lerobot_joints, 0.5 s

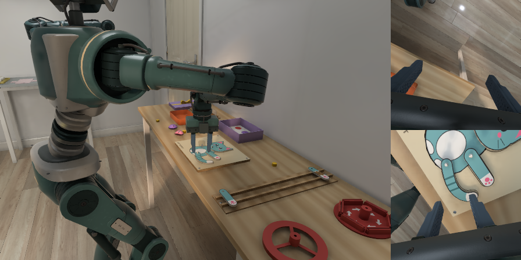R joints 84 57 -106 127 -105 75 13, 337 -211 60, -1 0 -100, 85 -52 -1, 46. L joints 34 108 -26 115 108 -92 16, 309 460 267, 0 0 -100, 0 100 0, 110. Torso joints 385. Base. Camera -223 -841 469, 60 71 -37, 77 -64 1
{"right_j1.pos": 84.2, "right_j2.pos": 57.4, "right_j3.pos": -106.3, "right_j4.pos": 127.0, "right_j5.pos": -105.2, "right_j6.pos": 75.3, "right_j7.pos": 13.4, "right_grip.pos": 42, "left_j1.pos": 34.2, "left_j2.pos": 107.9, "left_j3.pos": -25.6, "left_j4.pos": 115.1, "left_j5.pos": 107.5, "left_j6.pos": -92.4, "left_j7.pos": 16.4, "left_grip.pos": 100, "t1.pos": 385.2, "forward.pos": 0.0, "left.pos": 0.0, "turn_left.pos": 0.0}

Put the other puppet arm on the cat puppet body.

{"right_j1.pos": 83.6, "right_j2.pos": 72.4, "right_j3.pos": -105.6, "right_j4.pos": 132.0, "right_j5.pos": -105.7, "right_j6.pos": 75.7, "right_j7.pos": 23.9, "right_grip.pos": 87, "left_j1.pos": 34.2, "left_j2.pos": 107.9, "left_j3.pos": -25.6, "left_j4.pos": 115.1, "left_j5.pos": 107.5, "left_j6.pos": -92.4, "left_j7.pos": 16.5, "left_grip.pos": 100, "t1.pos": 385.2, "forward.pos": -0.2, "left.pos": -0.1, "turn_left.pos": 0.0}
